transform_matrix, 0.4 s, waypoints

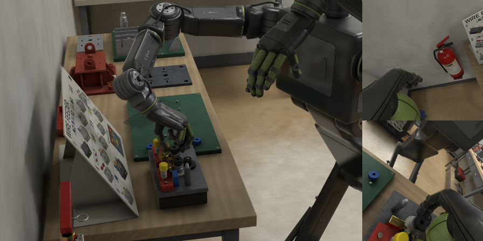R 445 -141 966, 2 3 -100, -89 46 0, 29, tips 16 25 124, 24 69 125, 6 70 126, -10 41 59, -21 40 53. L 404 211 1278, 0 0 -100, -100 0 0, 96, tips 15 12 123, 21 -106 124, 4 -106 125, -13 -107 122, -28 -104 102. Base. Camera 1109 1028 1766, -45 -76 -47, -85 53 -4
right matrix: -0.461 -0.887 0.018 0.445 -0.887 0.461 0.026 -0.141 -0.031 -0.004 -1.000 0.966; gripper: 0.029; thumb: 0.016 0.025 0.124; index: 0.024 0.069 0.125; middle: 0.006 0.070 0.126; ring: -0.010 0.041 0.059; little: -0.021 0.040 0.053
left matrix: 0.002 -1.000 -0.003 0.404 -1.000 -0.002 0.000 0.211 0.000 0.003 -1.000 1.278; gripper: 0.096; thumb: 0.015 0.012 0.123; index: 0.021 -0.106 0.124; middle: 0.004 -0.106 0.125; ring: -0.013 -0.107 0.122; little: -0.028 -0.104 0.102
base: 0.000 0.000 0.000

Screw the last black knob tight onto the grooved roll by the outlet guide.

right matrix: 0.436 -0.900 0.006 0.445 -0.900 -0.436 0.025 -0.141 -0.020 -0.017 -1.000 0.965; gripper: 0.030; middle: 0.006 0.069 0.126; ring: -0.010 0.040 0.064; little: -0.022 0.039 0.058
left matrix: 0.002 -1.000 -0.003 0.403 -1.000 -0.002 -0.002 0.212 0.002 0.003 -1.000 1.278
